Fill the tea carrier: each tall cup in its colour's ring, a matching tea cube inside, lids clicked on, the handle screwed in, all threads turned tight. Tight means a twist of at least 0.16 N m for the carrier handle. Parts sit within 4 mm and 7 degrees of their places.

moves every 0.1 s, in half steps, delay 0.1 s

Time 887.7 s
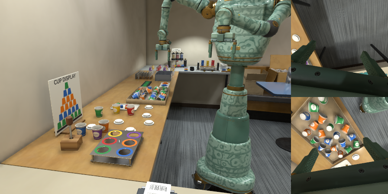C516 R535549700500600500581500442110e550423690 L603529538501600500580499440110e671491555

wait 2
R491502498499502504500
R477504498497506510500
R461508496494512518500 L502498501
R446512495494516525500 L502498501
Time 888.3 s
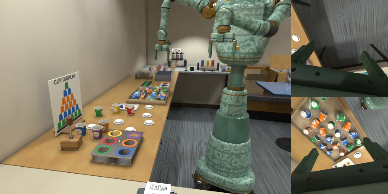C516 R532549699495600499580503440110e550424692 L603530537501600500580499440110e671491555

R439516492494520528500
R436520489494526528500e512540564
R435526486494530528500e514554568
R442532481495534524500e515568566
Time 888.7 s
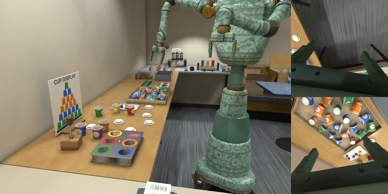C516 R519553697476597497567515427110e552429704 L603529538501600500580499440110e671491555

R451538468494534518500e512582554
R462542451496534512500e508590539
R475544434496530505500e501596518
R488542416497526498500
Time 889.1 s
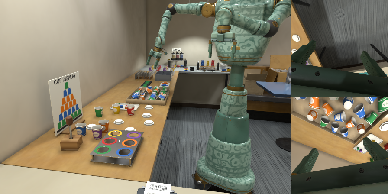C516 R510562689465594501546518413110e554445715 L603529538501600500580499440110e671491555

R499536399497520490500
R510528387498514486500e491582468
R516516379496508485500e486570452
R517502375496502485500e483558442
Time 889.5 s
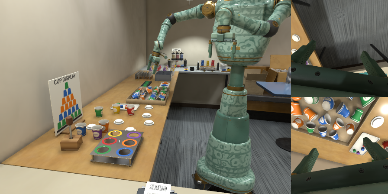C516 R510569668473596504535514407110e553465712 L603529538501600500580499440110e671491555

R520492387498496483500e486546445
R519486399498494486500e488534449
R516484419498494489500e491522458
R513486442499494492500
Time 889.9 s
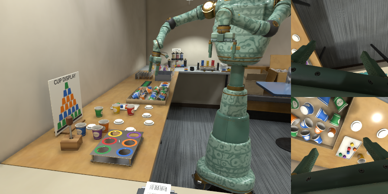C516 R514568645483599502538508408110e550475700 L603529537501600500580499440110e671491555

R508490466
R504494485
hold
hold
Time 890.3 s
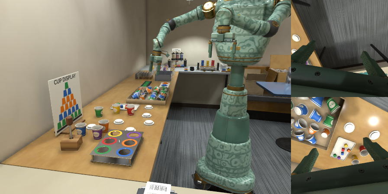C516 R515566638486599501541507409110e549477696 L603529538501600500580499440110e671491555

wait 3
R502498494498498499500
R509490472498496496500
R514478438499492492500
R522460404500486487500e487506438
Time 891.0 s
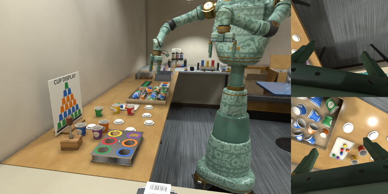C516 R516566636487599500542506409110e549478695 L603529538501600500580499440110e671491555

R530440377500480487500e484500418
R537416360500472487500e485492404
R545396354500464487500e487482390
R547378358500460490500e491466388
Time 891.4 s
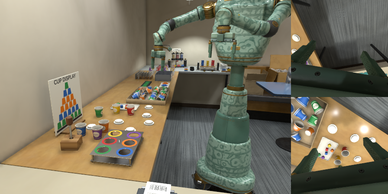C516 R521554613496600499555501416110e546478679 L603529537501600500580499440110e671491555

R548372373501458496500e497454395
R542374394501460498500e501446406
R536390419502466501500
R528416446502474501500
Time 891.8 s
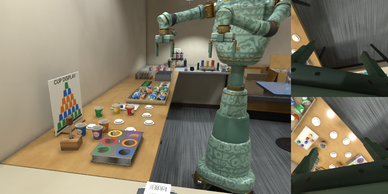C516 R531528586501600499577499436110e545469657 L603530537501600500580499440110e671491555

R517450470502484501500
R506480489
R501496498
hold
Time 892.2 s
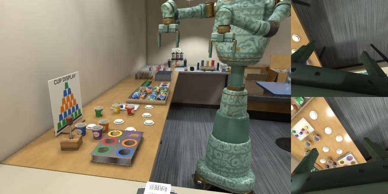C516 R534516578500600501584500446110e547464649 L603529537501600500580499440110e671491555

hold
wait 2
R500498503
R502498504
hold
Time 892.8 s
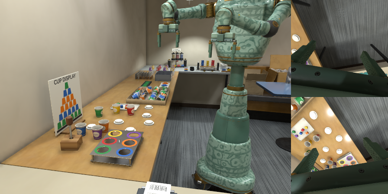C516 R534516578500600500584500446110e547464649 L603529537501600500580499440110e671491555

hold
hold
R501500498499498502468 L503492490500494500468
L505484474500488500500
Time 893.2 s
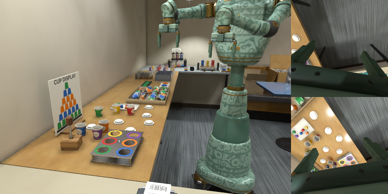C516 R535516578500600500584500446108e546464649 L603529537501600500581499441110e671491555

L509474454500478500500
L512468441500472500500
L513462432499468502500
L513460430499466502500
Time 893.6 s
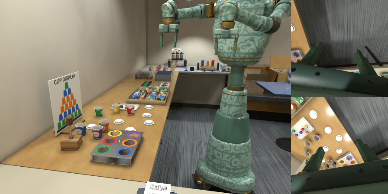C516 R535516578500600500585500447078e546464649 L605524527501600500589499455078e671486552

L512462431499466502500
L512462434500468500500
L510470450500474500500
L506478465499482502500
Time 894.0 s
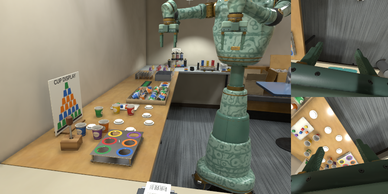C516 R535516578500600500585500447078e546464649 L607516513500600500597500478078e670476547

L503490482
R502498501
hold
hold
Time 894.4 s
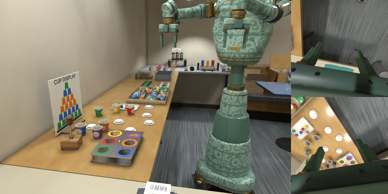C516 R535516578500600500585500447078e546464649 L608514510500600500599500483078e669472546

hold
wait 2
B502501498
B503501497
B504502496
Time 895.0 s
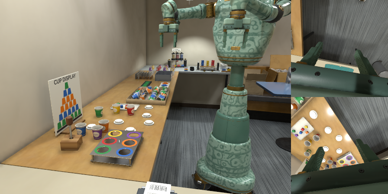C516 R534516578500600500584500446078e546464649 L607514510500600500598500482078e669472546

B505502495
B507503494
B508503493
B509504492
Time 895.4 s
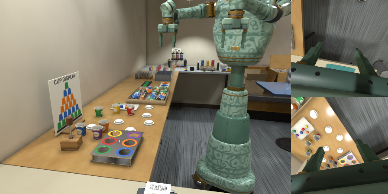C516 R533516578500600500584500445078e546464649 L605514508500600500598500481078e667472544

B510504491
B511505490
B512505488
B513505487
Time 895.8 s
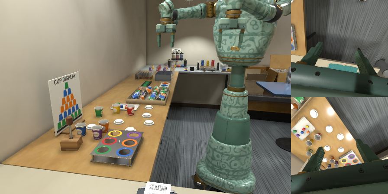C516 R530516577500600500582500443078e545464648 L600514505500600500598500478078e663472540

B514506486
B515506486
B516507485
B517507484
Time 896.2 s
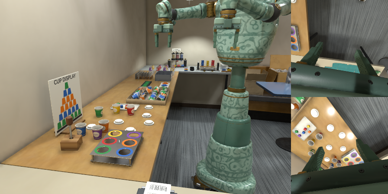C516 R526516576500600500580500440078e544464647 L593514502500600500597500474078e658472534

B518507483
B519507482
B520508481
B521509480
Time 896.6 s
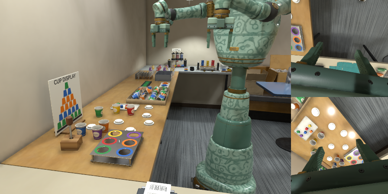C516 R521516576500600500576500436078e542464645 L584514498500600500595500469078e651472527

B522509480
B523509479
B523509478
B523510477
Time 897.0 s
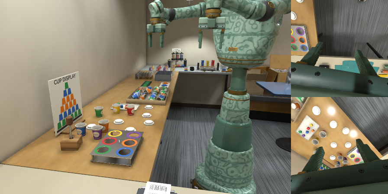C516 R515516575500600500573500431078e541464643 L573514494500600500593500464078e641472519

B524510477
B525510477
B526510476
B526511475
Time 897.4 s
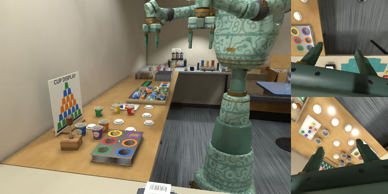C516 R508516576500600500568500426078e538464642 L560514491500600500591500457078e631472511

B526511475
B527511475
B527510475
B528511474
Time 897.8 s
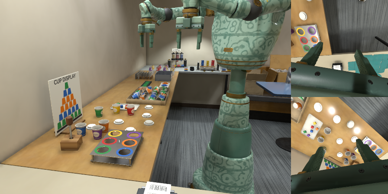C516 R501516576500600500562500422078e536464640 L547514488500600500587500451078e618472503

B528511474
B528511474
B528511473
B529511473
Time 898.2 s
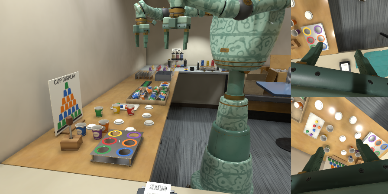C516 R493516577500600500556500417078e533464638 L532514486500600500583500445078e605472495

B528511474
B528511474
B527511474
B528511474
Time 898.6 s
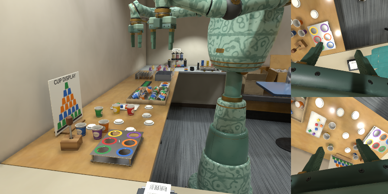C516 R485516579500600500549500413078e530464637 L517514485500600500579500438078e590472489

B528512473
B528511474
B527511475
B527511475
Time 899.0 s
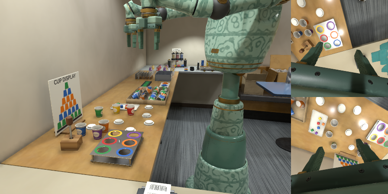C516 R478516581500600500543500410078e527464636 L502514485500600500574500432078e576472483

B526510475
B526510475
B525510476
B525510477
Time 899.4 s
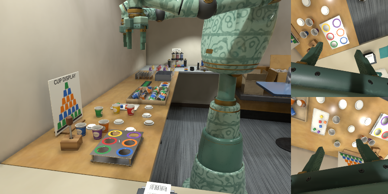C516 R471516585500600500536500407078e523464635 L488514486500600500569500427078e561472479

B524510478
B524510478
L503498500 B523509478
B522509479
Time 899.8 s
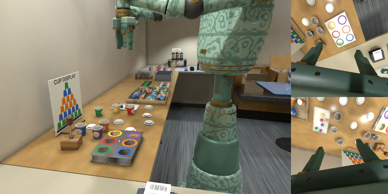C516 R465516587500600500530500404078e520464634 L476514488500600500564500423078e548472476

B521509480
B521509480
B520508481
B519507482
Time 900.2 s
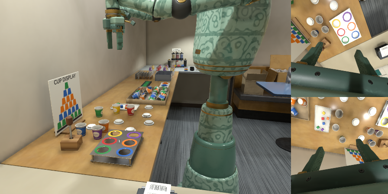C516 R460516590500600500524500403078e518464634 L465514490500600500559500419078e536472474

B518507483
B517507484
B516507485
B515506486
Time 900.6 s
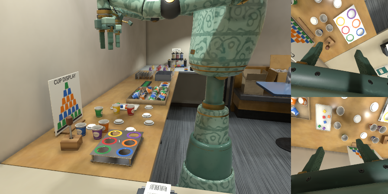C516 R455516593500600500519500402078e516464633 L456514493500600500555500416078e526472474

B514506487
B514505487
B512505488
B511505490
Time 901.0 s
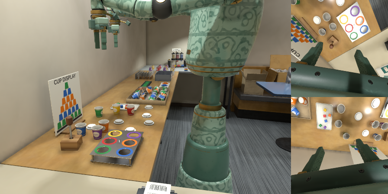C516 R452516595500600500515500401078e514464633 L449514495500600500552500414078e518472473

B510504491
B509503492
B507503493
B506503494
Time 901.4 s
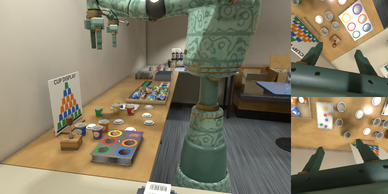C516 R450516597500600500513500401078e513464633 L444514497500600500549500413078e512472473

B505502495
B504502496
B503501497
hold
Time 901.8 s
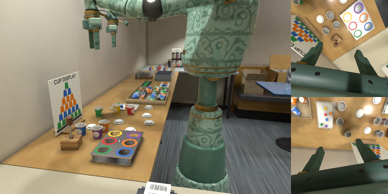C516 R449516598500600500511500401078e512464633 L441514498500600500548500412078e509472473

hold
hold
hold
hold
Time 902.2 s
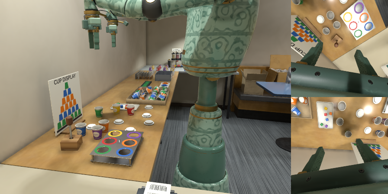C516 R449516598500600500511500401078e512464633 L441514498500600500548500412078e508472473

hold
hold
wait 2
R501502498 L501502498
R501508498e500508500 L501508498e500512503
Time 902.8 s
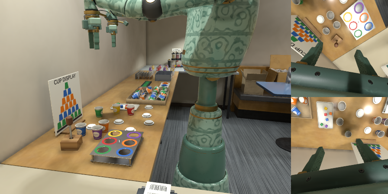C516 R449516598500600500511500401078e512464633 L441514498500600500548500412078e508472473

R500516500e500518500 L500518500e500522503
R502524501e499526502 L502524501e499528502
R502530501e499530502 L502530501e499534502
R501536498e499536502 L502536501e499542502
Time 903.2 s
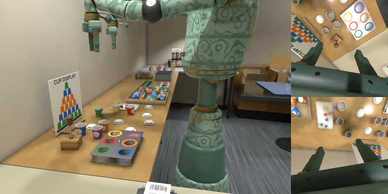C516 R449520598500600500511500401078e512467633 L441518498500600500548500412078e508476474

R501544498e499544502 L501544498e499550502
R500550500e499548502 L501550498e499552502
R502554501e499548502 L500554500e502552501
R502548501e499544502 L502548501e500548500
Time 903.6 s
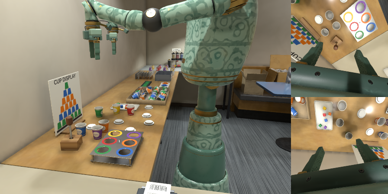C516 R449529598500600500511500401078e512476634 L441527498500600500548500412078e508486474

R502540501e499540502 L502540501e498544499
R500536500e499538502 L501536498e498544499
R501538498e499540502 L501540498e497546500
R501538498e498538503 L500538500e497544500
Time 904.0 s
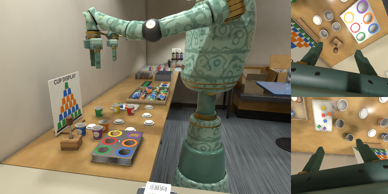C516 R449539598500600500511500401078e512485634 L441537498500600500548500412078e508496474

R502540501e498540503 L502540501e497546500
R502538501e498540503 L502540501e498546499
R501536498e496538502 L503536500e497544498
R501536498e496538502 L501536498e497544498
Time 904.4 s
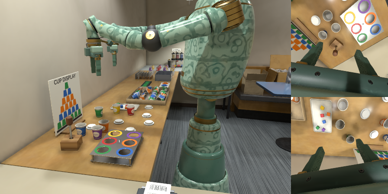C516 R449547598500600500511500401078e511493635 L441545498500600500548500412078e508505474

R500536500e498538503 L500538500e496544499
R500540500e498540503 L500540500e496546499
R500540500e498540503 L501540498e497548498
R503540500e498540503 L501540498e497548498
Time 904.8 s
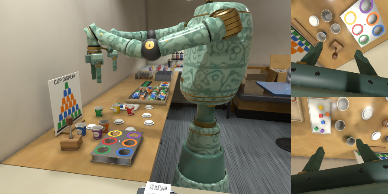C516 R449555598500600500511500401078e511501635 L441553498500600500548500412078e507515473

R503536500e496538505 L501538498e497546498
R500536500e496538505 L501536498e494544498
R500538500e495538504 L502538501e495544496
R500536500e496538505 L502536501e495544496
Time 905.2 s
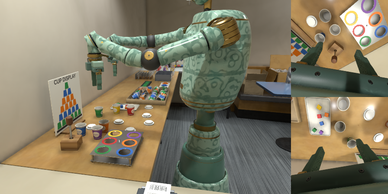C516 R449563598500600500511500401078e510510636 L441562498500600500548500412078e507525473

R503536500e496538505 L500536500e494546498
R501536498e496538505 L500536500e492546497
R501540498e495540504 L503540500e494548495
R500538500e495538504 L501538498e494546495
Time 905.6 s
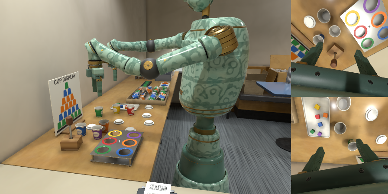C516 R449571598500600500511500401078e510518637 L441570498500600500548500412078e506535472

R502538501e496538505 L501538498e494544495
R502538501e496538505 L502538501e492542494
R502536501e494536505 L502536501e492542491
R500536500e494536505 L501536498e490544490
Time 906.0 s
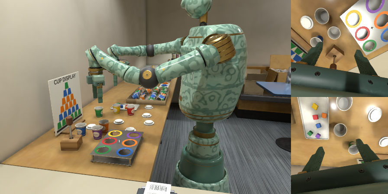C516 R449579598500600500511500401078e509526638 L441578498500600500548500412078e505544470

R501536498e494538505 L501536498e490544490
R501538498e494540505 L500538500e491542488
R502538501e494540505 L502538501e490540487
R502536501e494538505 L501536498e488538483
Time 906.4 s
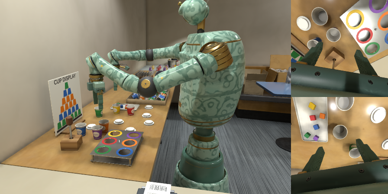C516 R449587598500600500511500401078e508534640 L441586498500600500548500412078e503553468

R500536500e494536505 L500536500e487538480
R501538498e492538507 L502538501e487536478
R503538500e494540508 L503538500e486534475
R502538501e494538508 L503538500e485532474
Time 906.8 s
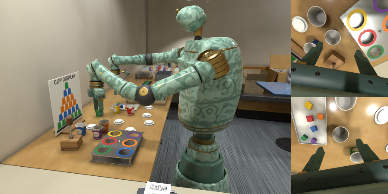C516 R449596598500600500511500401078e507542641 L441594498499600500548500412078e501562464

R502536501e492538507 L503536500e483528472
R500530500e492534507 L502528501e482522471
R501522498e492530507 L502522501e482514471
R503514500e496518505 L503514500e486500475
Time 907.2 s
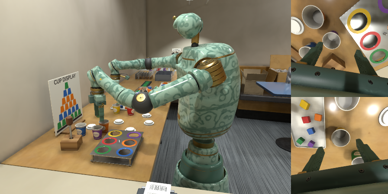C516 R449603598500600500511500401078e506549643 L441601498499600500548500412078e498568458

Re498508503 Le493490482
hold
hold
hold
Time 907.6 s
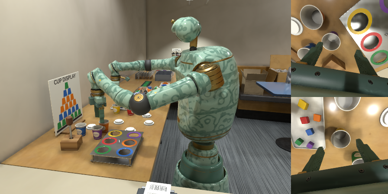C516 R449605598500600500511500401078e505552644 L441603498499600500548500412078e496567454

L488502516
L477504528
L473514532
L479522524500500500500
